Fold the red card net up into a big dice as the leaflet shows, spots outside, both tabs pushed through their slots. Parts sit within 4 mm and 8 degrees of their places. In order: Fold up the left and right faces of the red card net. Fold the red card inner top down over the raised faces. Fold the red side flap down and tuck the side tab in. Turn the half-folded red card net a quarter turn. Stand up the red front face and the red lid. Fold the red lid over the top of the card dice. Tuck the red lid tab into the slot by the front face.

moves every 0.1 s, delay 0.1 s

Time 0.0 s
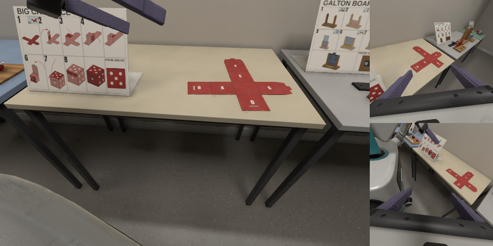C544 R560524250451559564575491566128e626545177 L480523345572550548567470432128e386549303 E527544

hold
R500497500 L500497500
R500490500e500490499 L500490500e500490500
R500482500e500483501 L500482500e500483500
R500478500e500477500 L500477500e500477500
R500476500e499474495 L500476500e498474499
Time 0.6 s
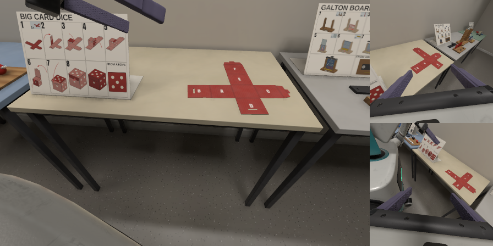C544 R560523250451559564575491566128e626545177 L480523345572550548567470432128e386549303 E527544

R500477500e499475496 L500477500e499476499
R500482500e501484505 L500482500e502483501
R500490500e502494509 L501491500e503493501
hold
hold
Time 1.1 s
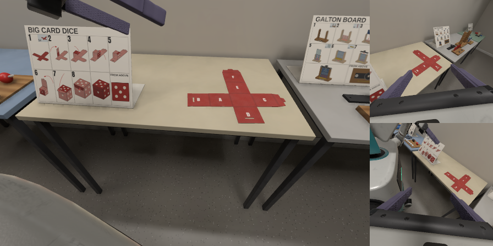C544 R560524250451559564575491566128e626546177 L480524345572550548567470432128e386549303 E527544

R500500500
hold
R500500500500500500497
R503508510500499501500 L505505497501504501500
R508520526499498501500 L512512492503511502496
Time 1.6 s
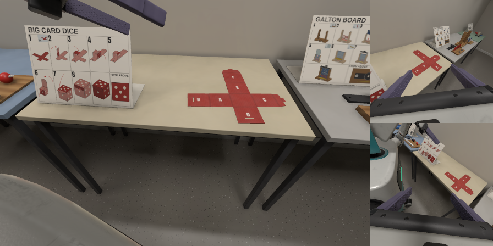C544 R560525250451559564575491566128e626546178 L480524345572550548566470431128e386549303 E527544

R511528536499498502494 L517518490504515502500
R511530537499498502494 L517519489505516502495
R511530537499498502500 L517518488505516502500
R512530537499498502500 L518518488504516502500
R512530538499498502500 L517519489504516503500
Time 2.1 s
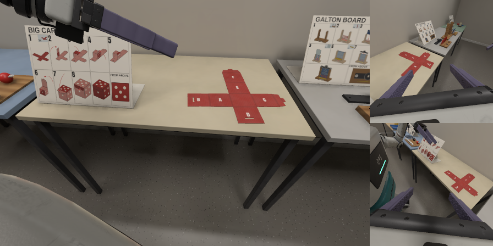C544 R566540270445559559571496570119e625557185 L489533339582549530545479413123e392560306 E527544

R512529538499498501495 L517520489505516503496
R512529537500498501500 L516519488505516502500
R512529537500498502500 L516519488504516502500
R509522527 L516519488504516503500
R504510512500500500500 L516519489505516503497
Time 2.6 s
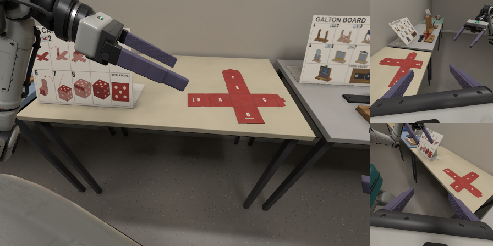C544 R572556290439557555567500574114e623567196 L499544332585552508516489402119e398567307 E527544

L515518488505516502500
L515518488504515502500
L515519489504515503500e519509509
L515519489505516503500
L511514491503512502500
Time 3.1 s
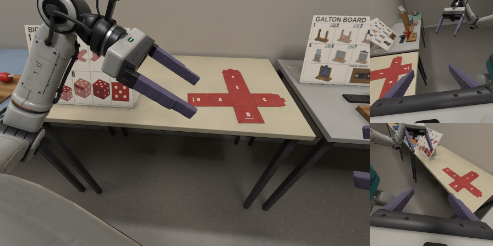C544 R573557291440557556568500574114e622568197 L507554326582556487485498401116e406572311 E527544

L505506496501505501497
L500501499500500500497
L500500500500499500497
hold
hold
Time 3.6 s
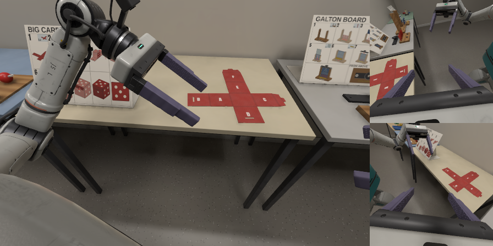C544 R573557291440557556568500574114e622568197 L510557324580557482478500402113e410573313 E527544

hold
B500500495
B500500483
L500500500 B500500468
B500500454
R501500499 L501500500 B500500443
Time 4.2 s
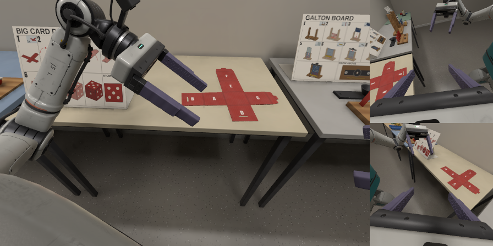C544 R573557291440557556568500574114e623568197 L510557324580557482478500402113e410573313 E527544

B500500436
B500500433
R500500500 B500500434
B500500440
B500500450
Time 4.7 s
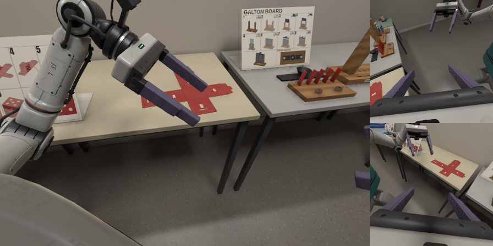C544 R573557291440557556568500573114e622568197 L510557324580558482478500402113e410573313 E527544

B500500462
R499500501 B500500477
B501500492
R499500501 L498500500 B507500500
B517500501
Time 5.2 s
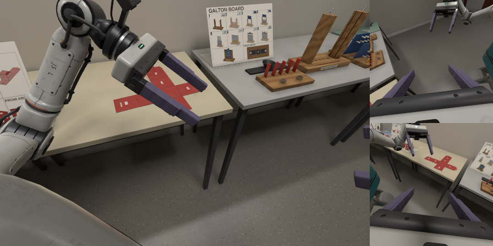C544 R573557291440557556568500574114e622568197 L510557324580558482478500402113e410573313 E527544

B528500500
B538500500
B546500500
B553500500
L501500501 B558500499
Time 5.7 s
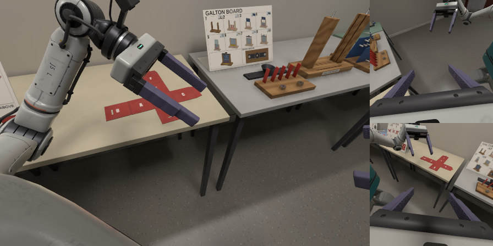C544 R573557291440557556568500573114e623568198 L509557324580557482478500402113e410573313 E527544

B562500499
B565500500
B565500500
B564500500
B561500500
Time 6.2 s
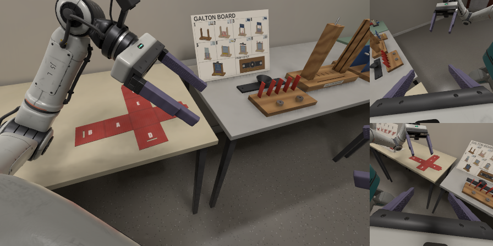C544 R573557291440557556568500574114e622568197 L509557324580558482478500402113e410573313 E527544

B556500500
B549500499
B542500499
B533500500
B524500500
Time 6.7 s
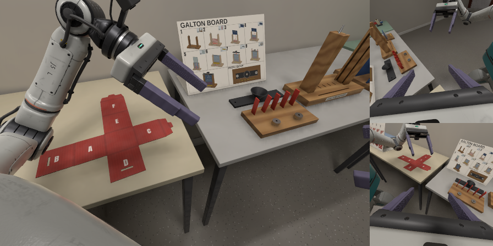C544 R573557291440557556568500574114e622568197 L509557324580558482478500402113e410573313 E527544

B513500500
B504500502
B500500508
B499500517
B500500528
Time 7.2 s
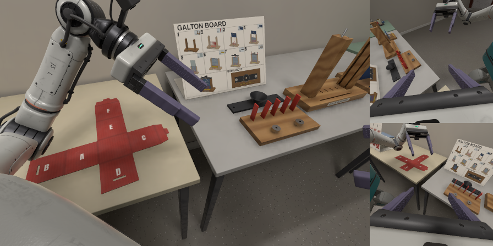C544 R573557291440557556568500574114e622568198 L509557324580558482478500402113e410573313 E527544

R499500501 L499500500 B501500539
B501500548
B500500555
L499500500 B500500561
B500500567
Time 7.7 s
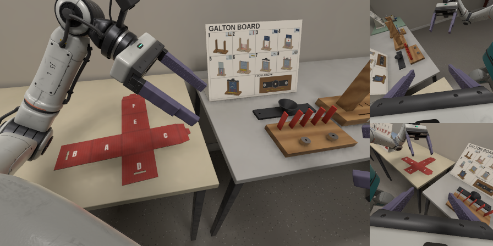C544 R573557291440557556568500574114e622568198 L509557324580558482478500402113e410573313 E527544

B500500572
R499500500 B500500576
B500500577
B500500577
B500500576
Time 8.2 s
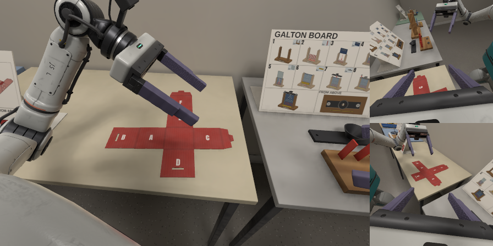C544 R573557291440557555568500574114e622568198 L509557324580557482478500402113e409573313 E527544

R500500500500500500500 B500500574
B500500570
B500500564
B500500557
B500500549
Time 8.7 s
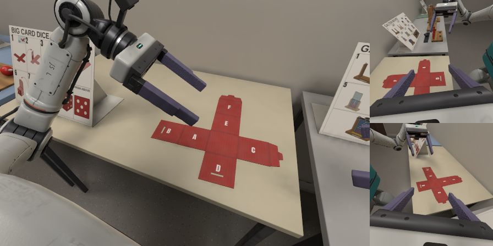C544 R573557292440557555567500574114e622568198 L509557324580557482478500402113e409573313 E527544

R501500500 B500500541
B500500532
R501500499 L501500500 B500500522
B500500511
R501500499 L501500500
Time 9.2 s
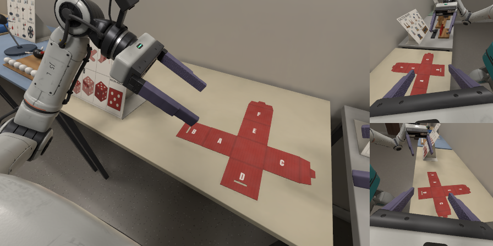C544 R573557291440557555568500574114e623568198 L509557324580557482478500402113e410573313 E527544

hold
hold
hold
E498501
E481505
E453513
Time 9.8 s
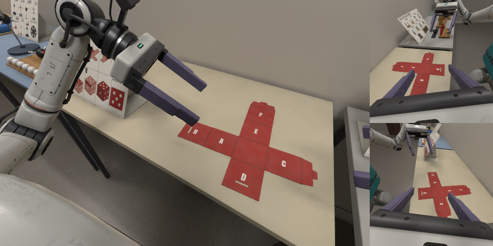C544 R573557291440557555568500574114e623568198 L509557324580558482479500402113e410573313 E527544

E424520
E409524
E416523
E442516
hold
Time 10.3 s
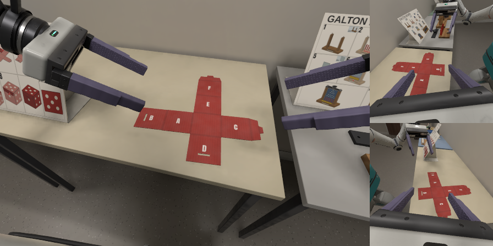C550 R546555315424557530537500593114e626566245 L475555323581558512515500401113e386571276 E506550

hold
hold
hold
hold
hold
R501516510500497501500 L500516510500503499500
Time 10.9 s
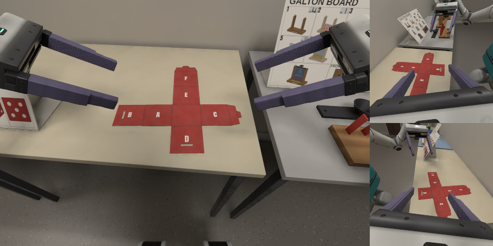C552 R537555319421557522527500596114e624565259 L465554320579558521525500403113e382570264 E500552

R502531520500494502500 L499531520500506498500
R503537524500493502500 L499537524500507498500
R503536523501493502500 L499536523501506498500
R503536523500494502500 L499536522501506498500
R503536524500494502500 L499537523500506498500
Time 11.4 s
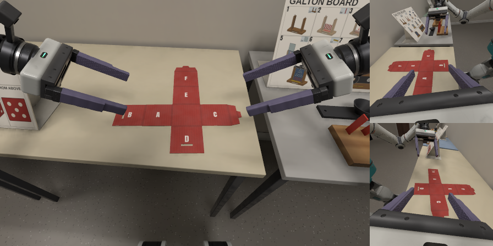C552 R538572330417554512515500599114e619573261 L465571331583554512514500401113e387577265 E500552

R503536523501494502500 L499537523500506498500
R502536523501494502500 L498536523501506498500
R503536523500494501500 L498536523501506498500
R503533522500494501500 L499533521501505499500
R502520513 L500520513501503500500
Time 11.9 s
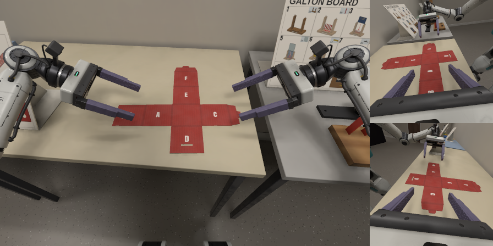C552 R540592343414550501502501600114e609578269 L464592343587550501501500400113e395581271 E500552

R500507504
R500500500
L499500500
R501500500500500500500
hold
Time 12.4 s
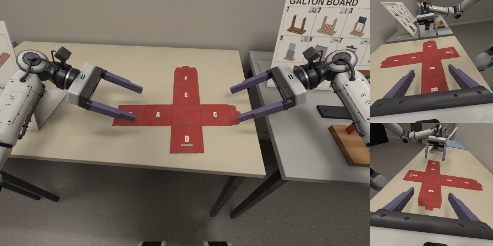C552 R540595345413550500500500600114e606578272 L464595345586550500500500400113e398581273 E500552

hold
R493512501500500500496 L507512500500500500497
R487523501500500500495 L513524500500500500496
R488524500 L512524500e510512496
R493518500 L506518500
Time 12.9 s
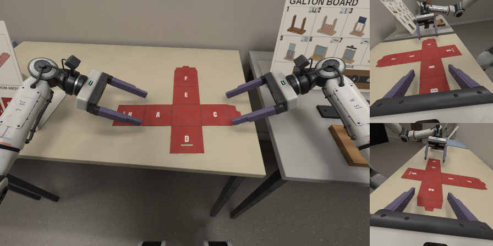C552 R537601345413550500500500600109e604580272 L468602345586550500499500400113e399583273 E500552

R496513499 L503513500
R498510500 L502510500
R499506500 L501505500
L501505500
hold
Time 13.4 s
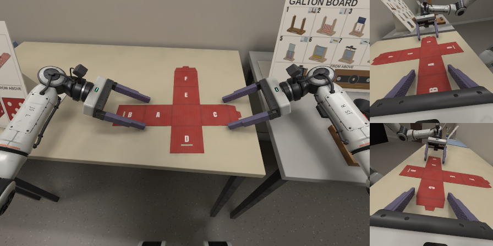C552 R535606346413549500500500600109e603582271 L469606346587550500500500400109e402585272 E500552

R500505500500500499482 L501505500500500500482
hold
hold
hold
hold
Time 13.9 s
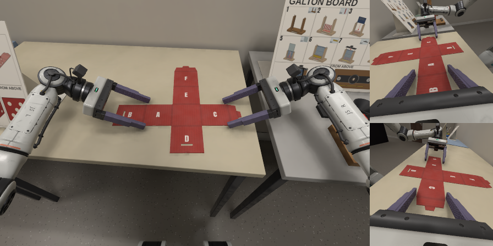C551 R535606346413550500500500600096e603582272 L469606346587549499499500400097e402585272 E500552

L501505500500499501500
hold
R499505500500500499494 L501505501500499501494
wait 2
R498498500500500494500 L502498500500499507500
R497492500500500488500 L502491500500499513500
R495486500500500485500 L504486500500499514500
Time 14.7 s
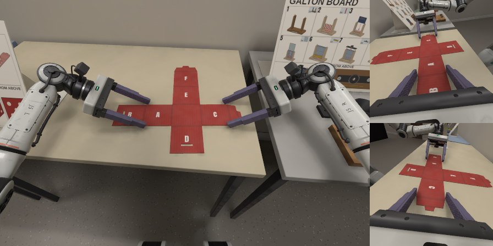C552 R535605345417555500500500600096e603581271 L469605345583556500500500400096e401584272 E500552

R494485500500500486500 L506485500500500513500
R492483500500500493500 L508482501500500507500
R491480500500500500500 L511478500500500500500
R487479500500499504500e494500505 L515476500500500496500
R484478499500499505500e492501505 L519476500500500495500
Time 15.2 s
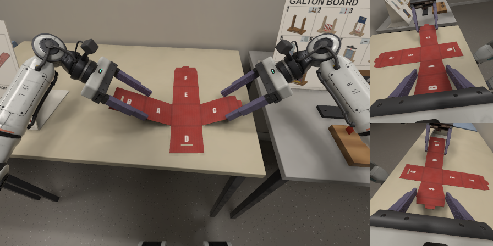C552 R532596345426568500500500600096e604574277 L472595345574568501501500400096e400578278 E500552

R481480499500500506500 L523478500500501494500
R478481499500500506500 L527481500500501494500
R476484500500499506500 L529485500500500494500
R475487500500499506500 L529490500500500495500
R477491500500500505500 L527496500500500496500
